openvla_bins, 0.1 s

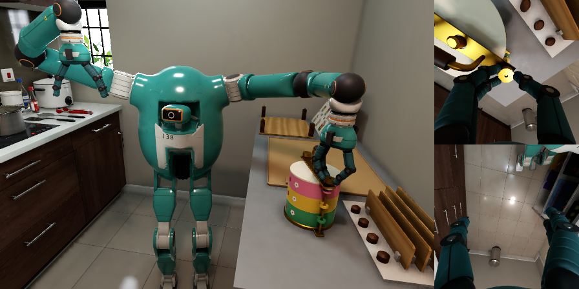R -437 -168 852, -3 93 36, 100 0 8, 126, tips 0 -75 146, 12 74 147, -12 74 147. L 303 86 710, -2 93 36, 55 31 -78, 19, tips 0 19 146, 12 -17 146, -12 -16 146. Base. Camera 519, 3 -93 -36

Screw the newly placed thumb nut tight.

128 128 128 128 128 128 255 128 128 128 128 128 128 128 128 128 128 128 129 129 124 128 33 128 130 128 128 128 128 128 128 128 128 128 128
